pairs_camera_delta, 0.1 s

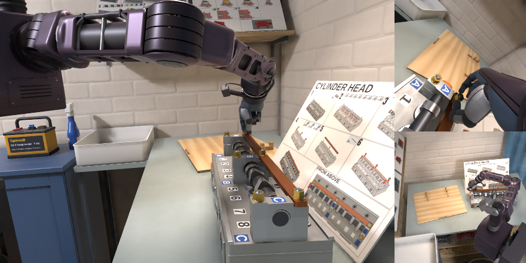R 139 8 726, 6 98 21, 0 -21 98, 9, tips 15 24 90, 16 54 93, 5 37 59, -8 35 53, -19 34 47. Base. Camera 294, -5 -98 -21

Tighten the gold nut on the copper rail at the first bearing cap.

position x=+0 y=+0 z=+0 grip=-2 thumb thumb_x=-10 thumb_y=+2 thumb_z=+0 index index_x=+9 index_y=-3 index_z=+0 middle middle_x=+0 middle_y=+0 middle_z=-1 ring ring_x=+0 ring_y=+0 ring_z=+0 little little_x=+0 little_y=+0 little_z=+0 | base forward=+0 left=+0 turn_left=+0.0
